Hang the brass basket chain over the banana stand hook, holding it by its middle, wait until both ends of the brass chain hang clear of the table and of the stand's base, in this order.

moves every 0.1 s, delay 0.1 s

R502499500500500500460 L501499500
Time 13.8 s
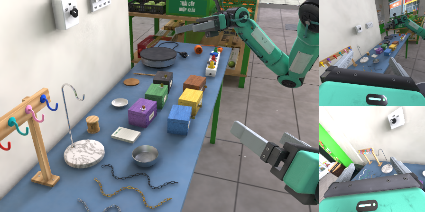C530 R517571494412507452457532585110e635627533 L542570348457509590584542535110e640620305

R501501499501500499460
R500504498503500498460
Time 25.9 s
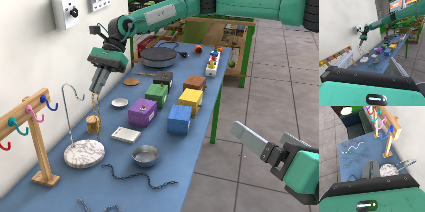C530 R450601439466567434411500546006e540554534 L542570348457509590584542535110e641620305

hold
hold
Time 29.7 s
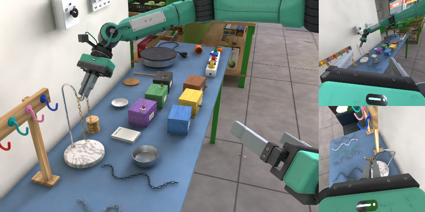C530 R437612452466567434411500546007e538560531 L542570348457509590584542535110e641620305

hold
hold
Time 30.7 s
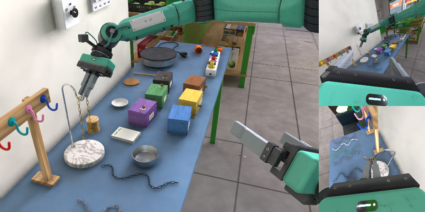C530 R437612452466567434411500546007e538560531 L542570348457509590584542535110e641620305

hold
hold
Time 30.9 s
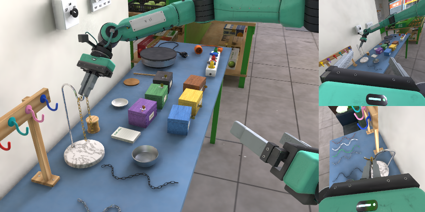C530 R437612452466567434411500546007e538560531 L542570348457509590584542535110e641620305

hold
R502498500500500500538
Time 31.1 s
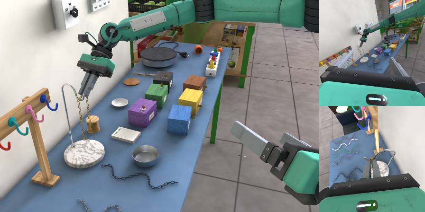C530 R437612452466567434411500546007e538560531 L542570348457509590584542535110e641620305

hold
hold
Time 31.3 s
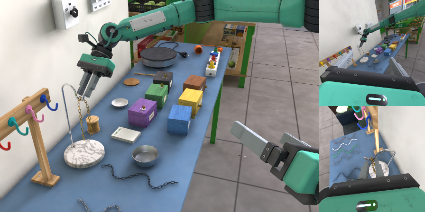C530 R437612453466567434411500546030e538560531 L542570348457509590584542535110e641620305

R501499499
R502498500
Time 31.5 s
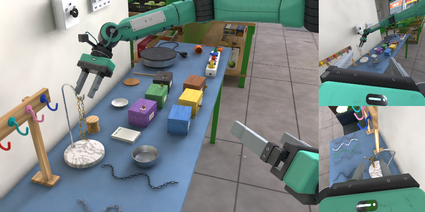C530 R437612453466567434411500546045e538560531 L542570348457509590584542535110e641620305

R504494504
R508489510
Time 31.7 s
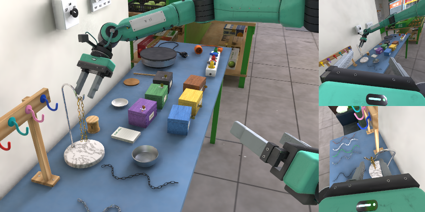C530 R437611453466567434411500546045e539560532 L541570348457509590584542535110e641620305

R514484515e510490514
R520480517
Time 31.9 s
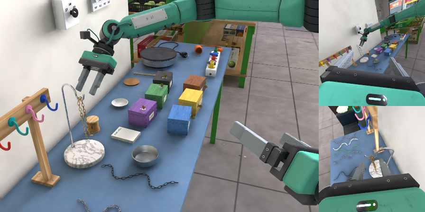C530 R440608456466567434411500546045e541558535 L541570348457509590584542535110e641620305

R527477514
R533477509
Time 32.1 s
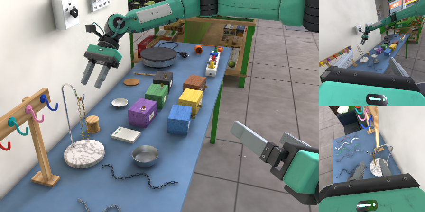C530 R445604460466567434411500546045e545555540 L542570348457509590584542535110e641620305

R534479505
R531482503
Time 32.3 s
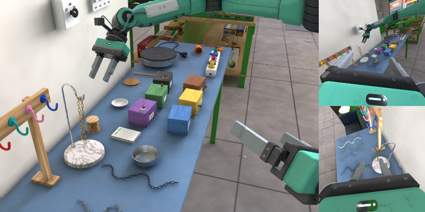C530 R452599461466567435411500546045e550553546 L542570348457509590584542535110e641620305

R524486501
R516491501
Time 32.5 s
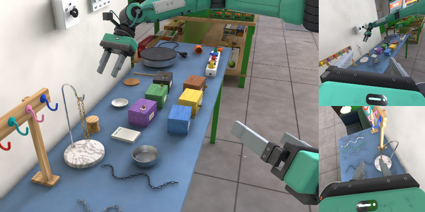C530 R457596462466567435411500546045e554552549 L542570348457509590584542535110e641620305

R508495500
hold
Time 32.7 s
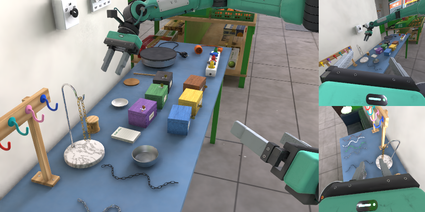C530 R459595462466567434411500546045e555551550 L542570348457509590584542535110e641620305

hold
hold
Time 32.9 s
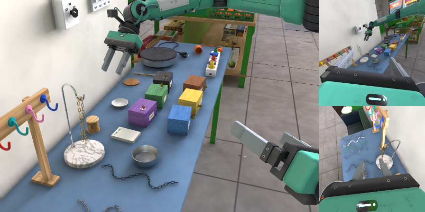C530 R459595462466567434411500546045e555551550 L542570348457509590584542535110e641620305

hold
hold
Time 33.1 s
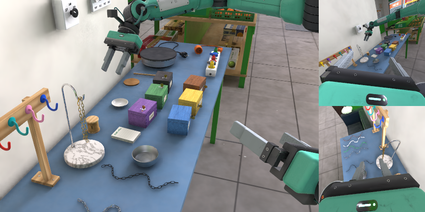C530 R459595462466567434411500546045e555551550 L542570348458509590584542535110e641620305

hold
hold
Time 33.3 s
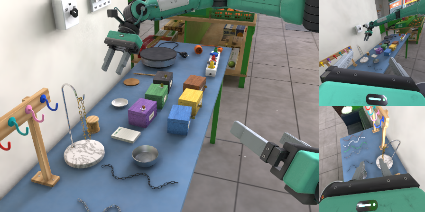C530 R459595462466567434411500546045e555551550 L542570348457509590584542535110e641620305

hold
hold
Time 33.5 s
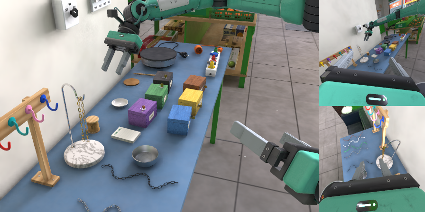C530 R459595462466567434411500546045e555551550 L542570348457509590584542535110e641620305

hold
hold
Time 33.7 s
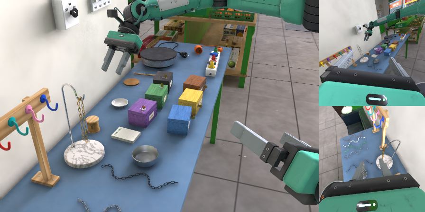C530 R459595462466567434411500546045e555551550 L542570348457509590584542535110e641620305

hold
hold
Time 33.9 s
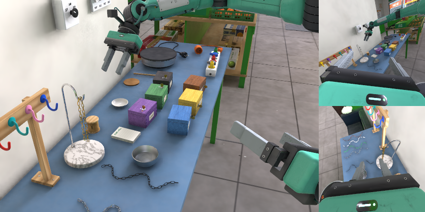C530 R459595462466567434411500546045e555551550 L542570348457509590584542535110e641620305

hold
hold
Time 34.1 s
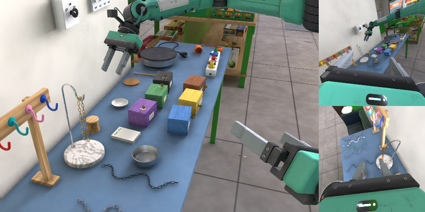C530 R459595462466567434411500546045e555551550 L542570348457509590584542535110e641620305

hold
hold
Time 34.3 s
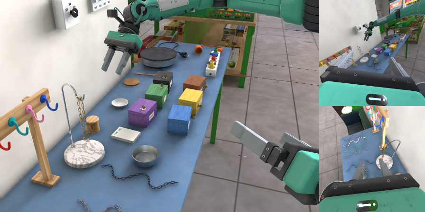C530 R459595462466567434411500546045e555551550 L542570348457509590584542535110e641620305

hold
hold
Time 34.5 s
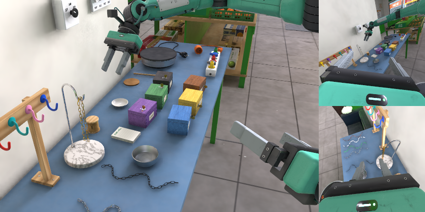C530 R459595462466567434411500546045e555551550 L542570348457509590584542535110e641620305

hold
hold
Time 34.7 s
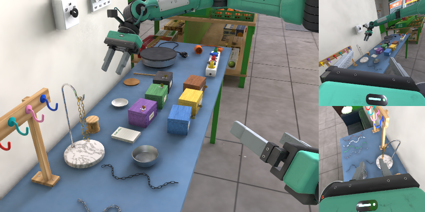C530 R459595462466567434411500546045e555551550 L542570348457509590584542535110e641620305

hold
hold
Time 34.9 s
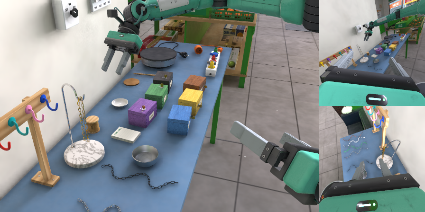C530 R459595462466567434411500546045e555551550 L542570348457509590584542535110e641620305

hold
hold
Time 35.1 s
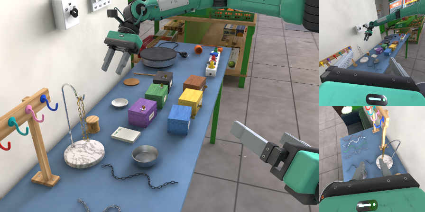C530 R459595462466567434411500546045e555551550 L542570348457509590584542535110e641620305

hold
hold
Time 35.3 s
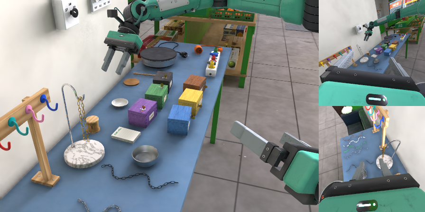C530 R459595462466567434411500546045e555551550 L542570348457509590584542535110e641620305

hold
hold
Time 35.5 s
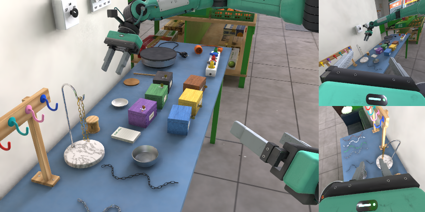C530 R459595462466567434411500546045e555551550 L542570348457509590584542535110e641620305

hold
hold
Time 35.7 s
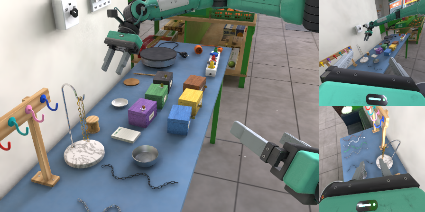C530 R459595462466567434411500546045e555551550 L542570348457509590584542535110e641620305

hold
hold
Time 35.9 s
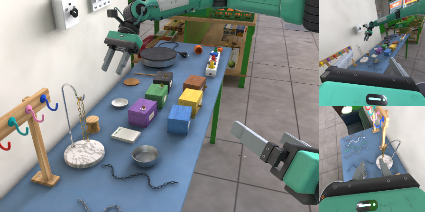C530 R459595462466567434411500546045e555551550 L542570348457509590584542535110e641620305

hold
hold
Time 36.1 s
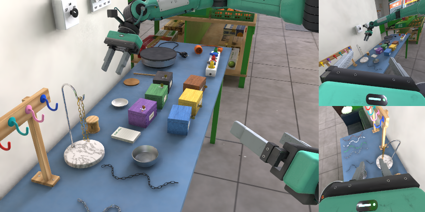C530 R459595462466567434411500546045e555551550 L542570348457509590584542535110e641620305

done
